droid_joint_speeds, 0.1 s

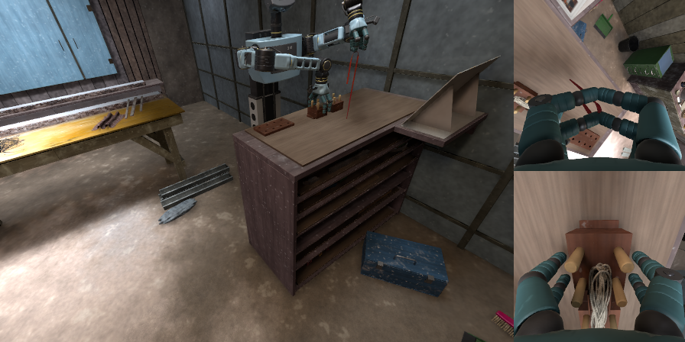R joints 96 16 -102 99 -85 79 81, 415 4 930, -1 0 -100, -100 -1 1, 89, tips 18 -53 131, 19 53 131, -19 53 131, -19 -53 131. L joints 104 21 -69 78 -101 94 16, 586 52 1208, 47 -17 -87, 65 -60 47, 0, tips 19 3 110, 19 -6 110, -19 -5 109, -19 5 109. Torso joints 696. Base. Camera 1291 -927 1403, -71 41 -57, 54 83 -8

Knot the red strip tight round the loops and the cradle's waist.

[-0.01, 0.01, -0.01, 0.01, -0.01, -0.01, 0.00, 0.22, 0.000, 0.019, 0.001, 0.000, -0.017, 0.001, 0.000, -0.022, 0.000, 0.000, 0.028, -0.005, 0.00, 0.00, 0.00, 0.00, 0.00, 0.00, 0.00, 1.00, 0.000, 0.000, 0.000, 0.000, 0.000, 0.000, 0.000, 0.000, 0.000, 0.000, 0.000, 0.000, 0.000, 0.000, 0.000, 0.00]
